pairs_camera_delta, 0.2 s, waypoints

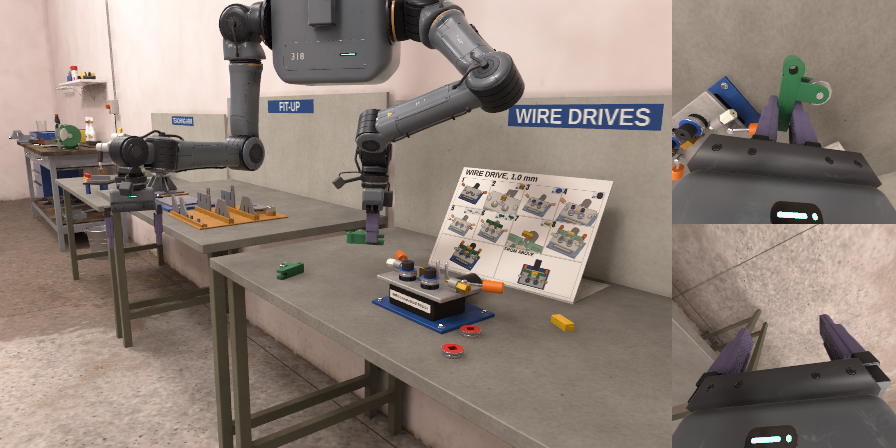R -468 40 1287, 1 99 17, -92 8 -40, 94. L 89 31 1358, -3 98 19, 14 -19 97, 20. Base. Camera 442, -1 -98 -21

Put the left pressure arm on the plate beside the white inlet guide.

R: position x=+0 y=+0 z=+0 | L: position x=+10 y=-6 z=-13 rotation rx=-1.4 ry=-14.0 rz=-1.3 grip=-20 | base forward=+0 left=+0 turn_left=+0.0
